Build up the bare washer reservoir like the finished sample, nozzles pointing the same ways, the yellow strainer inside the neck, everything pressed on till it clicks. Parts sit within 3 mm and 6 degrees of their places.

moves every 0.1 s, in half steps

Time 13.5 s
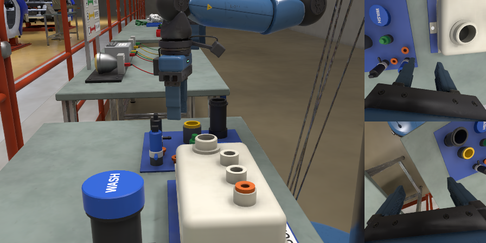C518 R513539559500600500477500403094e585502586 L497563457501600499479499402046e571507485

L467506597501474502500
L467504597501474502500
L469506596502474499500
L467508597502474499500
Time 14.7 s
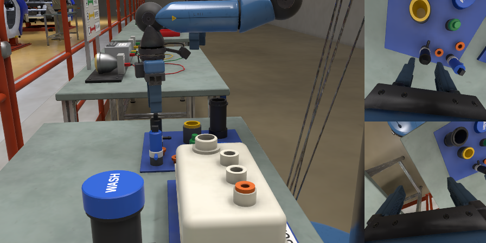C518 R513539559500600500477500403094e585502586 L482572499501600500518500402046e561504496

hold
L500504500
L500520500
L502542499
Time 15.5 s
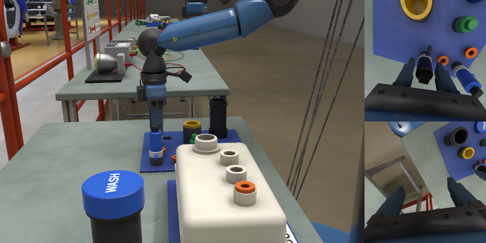C518 R513539559500600500477500403094e585502586 L482588499500600500518500402043e558502496

L501516502
L501504502500500500464
hold
hold
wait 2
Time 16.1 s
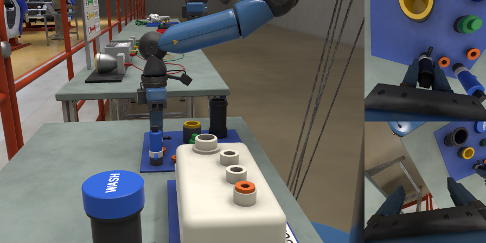C518 R513539559500600500477500403094e585502586 L482589499500600500518500402030e557502496

hold
L500480500500504500500
L502454499500508500500
L504424491500516500500
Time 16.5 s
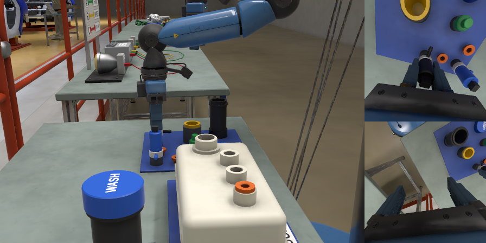C518 R512539559500600500477500403094e585502586 L482583499500600500514500401030e559503496

L507406481500524500500
L513404465500528500500
L519412445499532498500
L525432424499534498500
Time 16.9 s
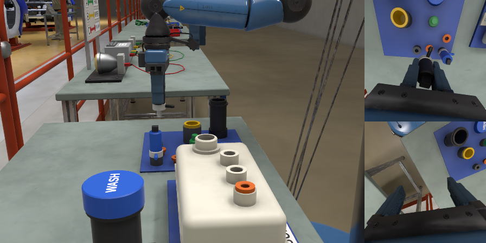C518 R513539559500600500477500403094e585502586 L486562489499600500491500400030e566505494

L528448411499534498500
L533464403499534498500
L534476400499534498500
L536484396500534500500
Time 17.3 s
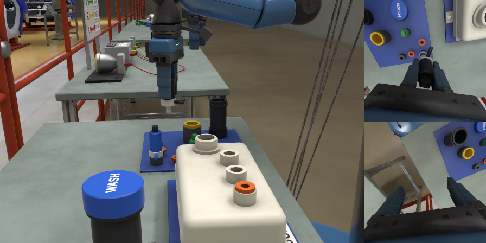C518 R513539559500600500477500403094e585502586 L493555468500600501465501406030e570506489

L536488396500534500500
L536490396499534498500
L533490396497534499500
L533490396497534499500
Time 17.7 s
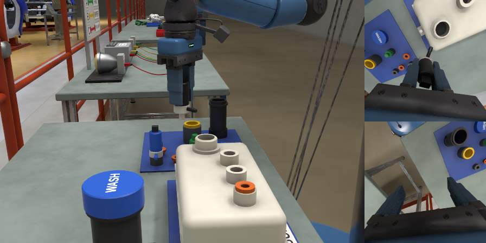C518 R513539559500600500477500403094e585502586 L501553445500600501442501418030e571506483

L536490396498534501500
L536490396500532500500
L536490396499532498500
L534490397497534499500
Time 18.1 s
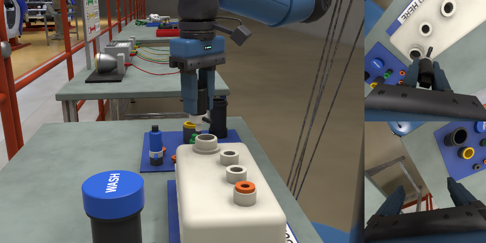C518 R513539559500600500477500403094e585502586 L509551423500600501423501436030e569504474

L534490397498534501500
L534490397500534500500
L534490397499534498500
L536494396497534499500
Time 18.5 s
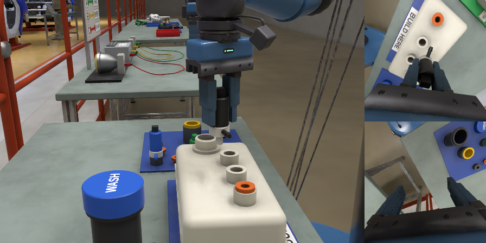C518 R513539559500600500477500403094e585502586 L516550400500600501409501458030e567500462

L535498399498532501500
L531508407498530501500
L526518422498526501500
L517526452498518501500
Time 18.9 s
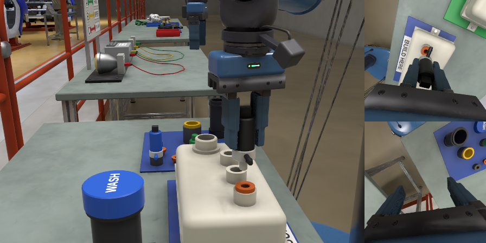C518 R513539559500600500477500403094e585502586 L523553381500600501402500478030e566492449

L506528480497510499500
L501518497
L498504501500502500500
hold
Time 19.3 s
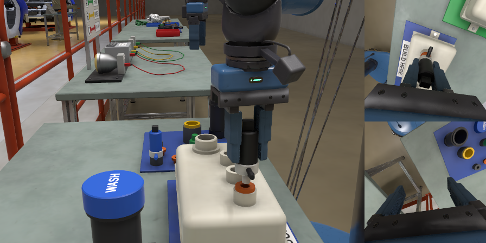C518 R513539559500600500477500403094e585502586 L523556380500600501402500482030e565491447

hold
hold
hold
L501500502500498500500
L499502503500496500500
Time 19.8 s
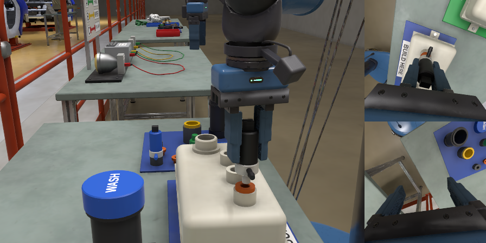C518 R513539559500600500477500403094e585502586 L523556380500600501402500481030e565491447

L499504503
L498506501
L500508500
L500510500
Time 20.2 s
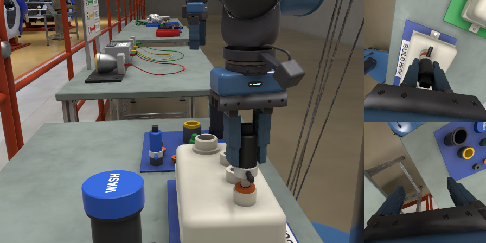C518 R513539559500600500477500403094e585502586 L523558380500600501402500480030e565491447

L500510500
L500508500
L500508500
L501510502
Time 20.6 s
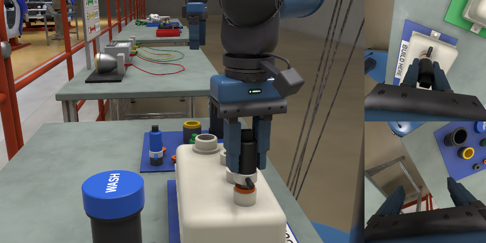C518 R513539559500600500477500403094e585502586 L523560380500600501402500480030e565491447

L501510502
L500510500
L502510499
L502510499
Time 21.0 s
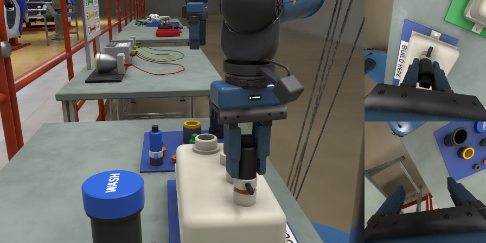C518 R513539559500600500477500403094e585502586 L523562380500600501402500480030e565490446

L500512500
hold
hold
L501508502500500500516
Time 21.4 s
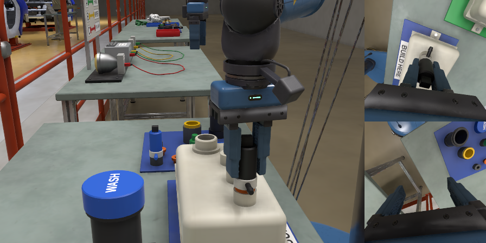C518 R513539559500600500477500403094e585502586 L523562380500600501402500480030e565490446

L501504502
hold
R500498500
hold
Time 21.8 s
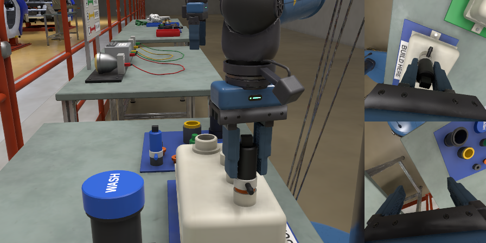C518 R513539559500600500477500403094e585502586 L523563380500600501402500480041e565491447

hold
hold
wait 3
L503498501
hold
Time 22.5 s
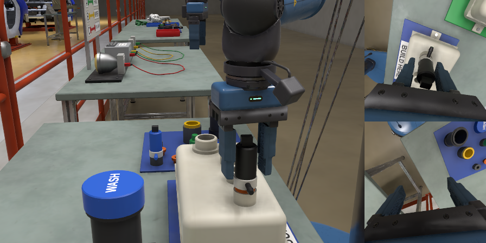C518 R513539559500600500477500403094e585502586 L523563380500600500402500480046e565491447

hold
hold
L500478500
L500454500500498500500
L499438506
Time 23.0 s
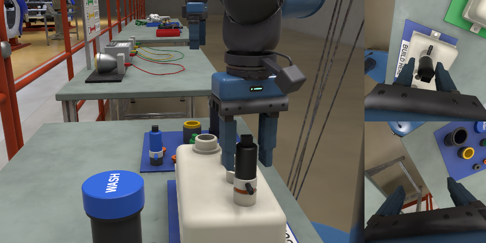C518 R513539559500600500477500403094e585502586 L523558380500600500402500479046e566491448

L495430515500498500496
L485442543
L474462574500496500500
L468482594
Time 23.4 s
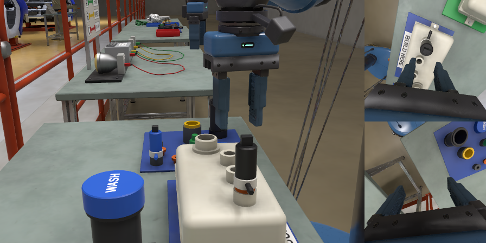C518 R513539559500600500477500403094e585502586 L520545389500600500403499477042e566496454

L465494601502496499500
L464502604502496499500
L464508604
L465512601502496499500
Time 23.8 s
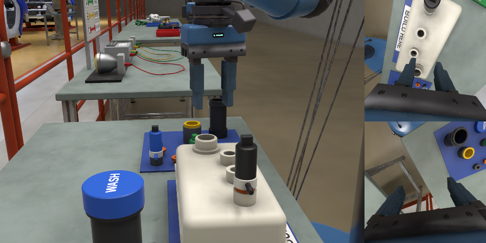C518 R513539559500600500477500403094e585502586 L512545412500600500403500475042e568502467

L465514601
L465518601500498500500
L466520600500496500500
L465520598
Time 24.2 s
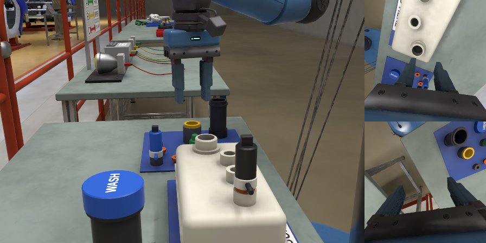C518 R513539559500600500477500403094e585502586 L504549434501600499404500472042e569505478

L465524598501496502500
L465528598
L467530597503498501500
L467532597502496499500
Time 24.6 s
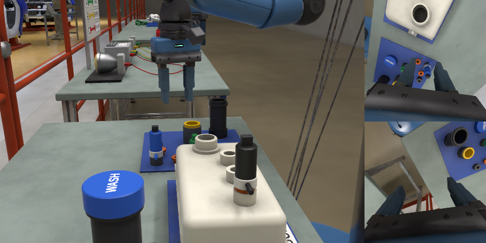C518 R513539559500600500477500403094e585502586 L497555456500600500405500470042e570506485

L468538594500496500500
L468546591501496502500
L471554585
L474566574501498502500
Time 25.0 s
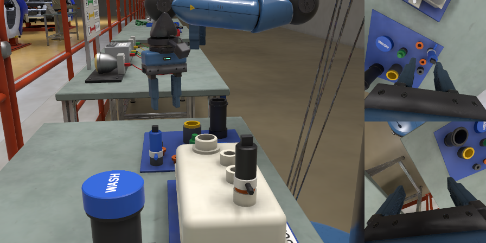C518 R513539559500600500477500403094e585502586 L490565476501600500405501467042e568506490

L476578563501496502500
L484584546
L491586530500498500500
L493568514
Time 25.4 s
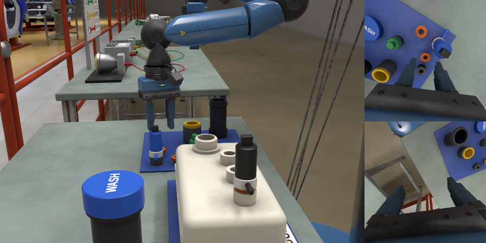C518 R513539559500600500477500403094e585502586 L486584487501600499406501465042e562504492

L498544504
L500520500501500502500
hold
hold
